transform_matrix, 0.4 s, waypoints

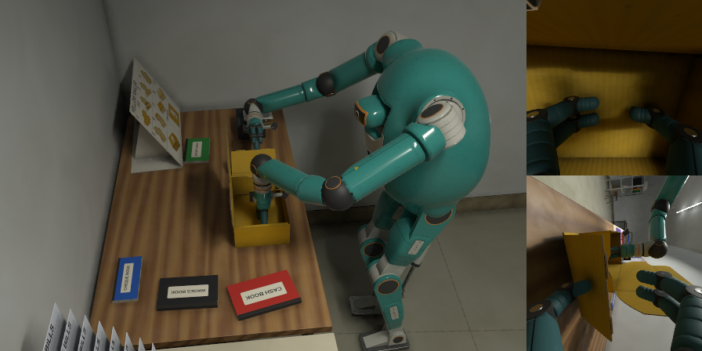R 494 -158 106, 0 99 -15, 0 15 99, 58, tips 0 -39 137, 12 36 135, -12 36 135. L 497 115 3, 1 3 -100, 0 100 3, 36, tips 0 27 129, 12 -26 130, -12 -26 130. Base. Camera 568 1420 1238, -5 -78 -62, -100 8 -3
right matrix: -1.000 0.000 0.003 0.494 0.003 0.148 0.989 -0.158 0.000 0.989 -0.148 0.106; gripper: 0.058; thumb: 0.000 -0.039 0.137; index: 0.012 0.036 0.135; middle: -0.012 0.036 0.135
left matrix: -1.000 -0.001 0.015 0.497 0.000 0.999 0.034 0.115 -0.015 0.034 -0.999 0.003; gripper: 0.036; thumb: 0.000 0.027 0.129; index: 0.012 -0.026 0.130; middle: -0.012 -0.026 0.130
base: 0.000 0.000 0.000

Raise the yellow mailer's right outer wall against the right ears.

right matrix: -1.000 -0.005 0.001 0.495 0.000 0.168 0.986 -0.131 -0.005 0.986 -0.168 0.113; gripper: 0.069; thumb: 0.000 -0.046 0.143; index: 0.012 0.038 0.139; middle: -0.012 0.038 0.139
left matrix: -1.000 -0.006 0.009 0.496 -0.005 0.998 0.059 0.114 -0.010 0.059 -0.998 -0.014; gripper: 0.053; index: 0.012 -0.045 0.138; middle: -0.012 -0.040 0.137
base: 0.000 0.000 -0.001
